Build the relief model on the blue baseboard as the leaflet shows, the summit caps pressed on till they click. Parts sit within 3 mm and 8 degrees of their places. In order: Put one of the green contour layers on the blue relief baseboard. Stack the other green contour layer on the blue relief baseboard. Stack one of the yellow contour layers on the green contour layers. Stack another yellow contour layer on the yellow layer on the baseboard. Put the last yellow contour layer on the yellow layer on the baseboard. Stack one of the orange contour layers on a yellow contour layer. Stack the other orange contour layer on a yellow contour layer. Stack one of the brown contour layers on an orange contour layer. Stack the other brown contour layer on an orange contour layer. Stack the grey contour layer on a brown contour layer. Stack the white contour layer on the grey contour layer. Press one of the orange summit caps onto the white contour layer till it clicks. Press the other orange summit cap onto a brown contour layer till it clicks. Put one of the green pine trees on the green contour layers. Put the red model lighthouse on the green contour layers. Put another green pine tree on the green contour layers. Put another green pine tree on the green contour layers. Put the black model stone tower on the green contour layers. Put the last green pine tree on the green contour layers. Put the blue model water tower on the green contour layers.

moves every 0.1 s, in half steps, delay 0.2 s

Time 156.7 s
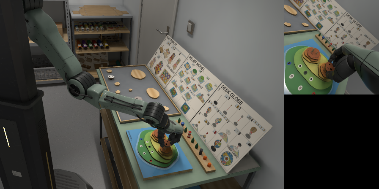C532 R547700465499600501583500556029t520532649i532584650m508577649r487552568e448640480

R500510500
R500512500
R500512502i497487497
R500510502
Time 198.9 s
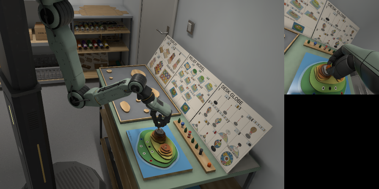C532 R539693490500600500600500496000t520545648i531573651m508554646r486552568e437677513

R500514500
R500514500
R498514500t503518494
R500512500
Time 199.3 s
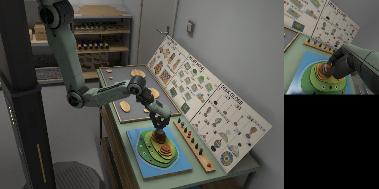C532 R538696489500600500600500496000t520545648i531573651m508553646r486552568e436677514

R500510502
R498512502
R498514502
hold
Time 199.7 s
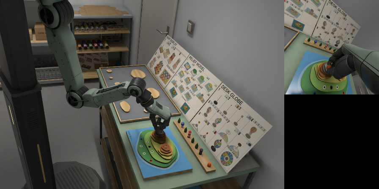C532 R538698489501600500600499496000t520545648i531572651m508552646r486552568e435677514

Rt505519493m499498499
hold
hold
R500506502t502510497i498491497m500499499
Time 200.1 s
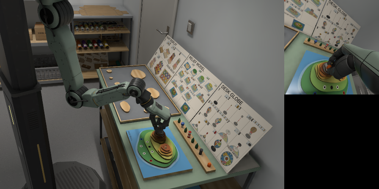C532 R538698489501600500600499495000t520544648i531572651m507552646r486552568e435677514

R500502502t499500500i500499500m501500500
R500502502i500501500m500501500
R500500502t500499500m500501500
Ri500501499m500502500
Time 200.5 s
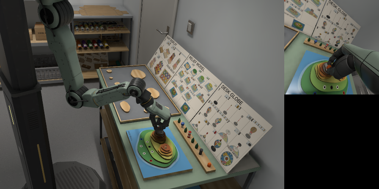C532 R538698489501600500600499496000t520543648i531573651m508552646r486552568e435677514

Rt499499500i500501500m501503501
R500500500t499496500i499504500m501507501r500500501
R500496500t499492500i499506499m501517503r500498505
R502480500t499491500m501525504r500499506
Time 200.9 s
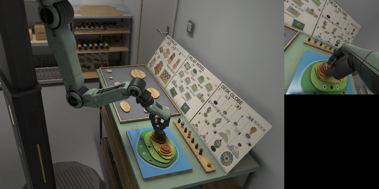C532 R538698489500600500600500496005t520541649i531576651m508554645r486552568e435677514

R507466497t500495500i500502499m500525504r500499506
R523468486500506500500t500499500i500499500m499513502r500499506
R544478474500512500500t500501500i500498500m500501501r500498505
R562498465500514502500i500498500r500498504
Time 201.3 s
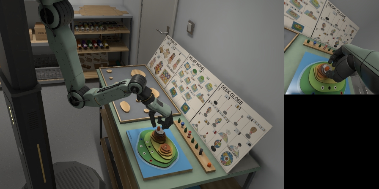C532 R540692488501600500600499494028t519534649i531580650m508581649r486550576e439676512

R573512457500518500500
R578518454500520498500
R580520452498520500500
R580522452498520500500
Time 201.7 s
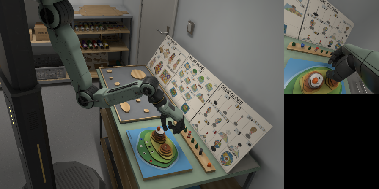C532 R556694479499600501598501481025t519534649i531578650m509578649r486548580e452672507

R582522452498522498500
R583520450499522496500
R580520452498520498500
R576520453496520497500
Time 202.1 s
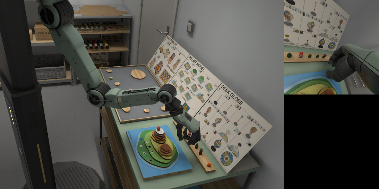C532 R574699468499600501594501465025t519534649i531578650m509578649r486548580e467663502

R571518456496518497500
R564516461498516498500
R558514464499516496500
R551512469497514495500
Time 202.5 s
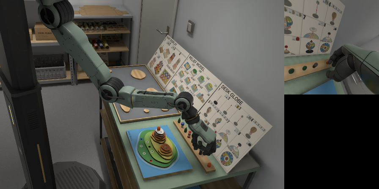C532 R590703459498600501588502453025t519534649i531578650m509578649r486548580e482651497

R541510475496510497500
R523506486
hold
R500500500
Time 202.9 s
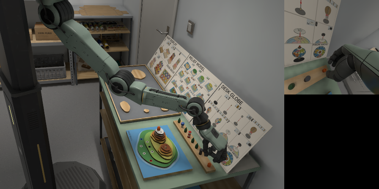C532 R599705453499600500584501446025t519534649i531578650m509578649r486548580e491640494

hold
hold
hold
hold
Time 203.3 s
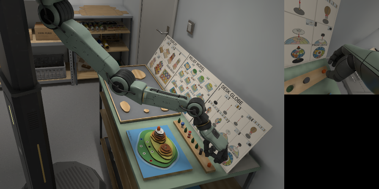C532 R599705453500600500584500446025t519534649i531578650m509578649r486548580e490641495

hold
R500516502
R499532504
R499540504
R500540502
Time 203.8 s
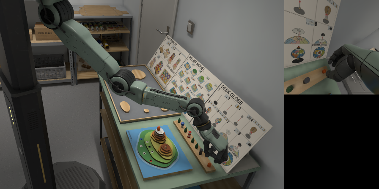C532 R599708453500600500584500446025t519534649i531578650m509578649r486548580e491640495

R500536500
R500528500
R500514500
hold
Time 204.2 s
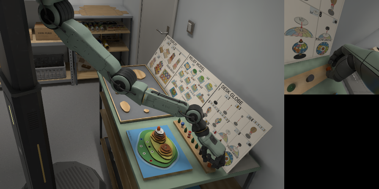C532 R599716454500600500584500446025t519534649i531578650m509578649r486548580e493637494

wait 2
Rt500501500i500499500m500499500
Rt500504500i500496500m500496500
Rt500504500m500496500
Rt500504500i500496500m500496500
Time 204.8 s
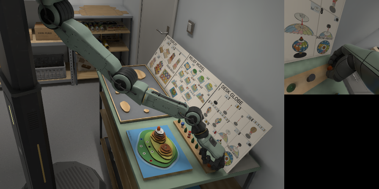C532 R599717454500600500584500446023t519535649i531577650m509578649r486548580e493637494

Rt500504500i500496500m500496500
Rt500504500i500496500m500496500
Rt500504500i500495500m500495500
Rt500499500i500495500m500495500
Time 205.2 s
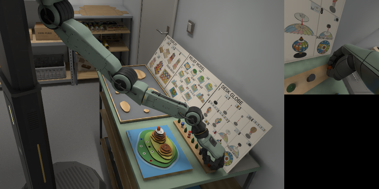C532 R599717454500600500584500446013t520540649i531572650m509572650r486548580e493637494

Rt500504499i500499499m499499499
Rt501514496i499496498m499496498r500501497
Rt502523492i498493497m499493496r500500496
Rt502522492i498491497m499490495
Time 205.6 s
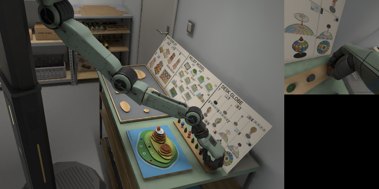C532 R599717454500600500584500446010t519541649i531569650m508570650r486548580e493637494

R498496500i498489496m499489495r500500497
R494484501r500500497
R487470502m500489495r500501497
R475470505r500501497
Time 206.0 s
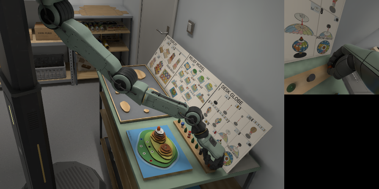C532 R599716454500600499584500446006t520544648i531569650m507570649r486548575e491639494

R462476507
R454480508r500501497
R445480510
R437482511r500501497
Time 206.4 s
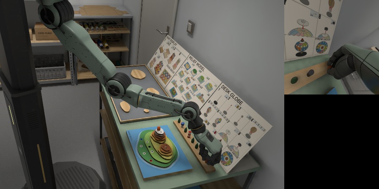C532 R593710455501600499584499446006t520544648i531568649m508570649r486550571e482651497

R431482511
R422480514
R414478516502500502500
R410476516
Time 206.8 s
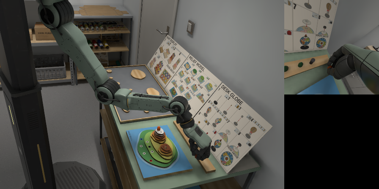C532 R578706457501600499584499446006t520544648i531568649m508570649r486551568e468662501

R408476515
R416478515
R426482513
R441490509
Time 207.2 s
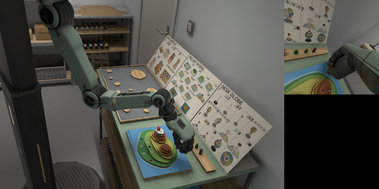C532 R558700461501600499584498446006t520544648i531568649m508570649r486551568e453671506

R458496508
R479500504
hold
hold
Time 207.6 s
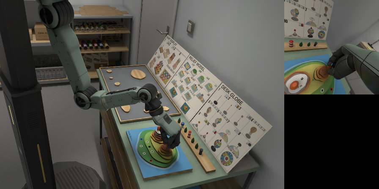C532 R546698463501600500584499446006t520544648i531568649m508570649r486551568e445674508

R500500498
hold
hold
hold
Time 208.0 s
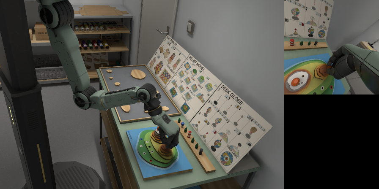C532 R546698463500600500584500446006t520544648i531568649m508570649r486551568e446674508

R498504502
R497508504
R498510502
R500512500
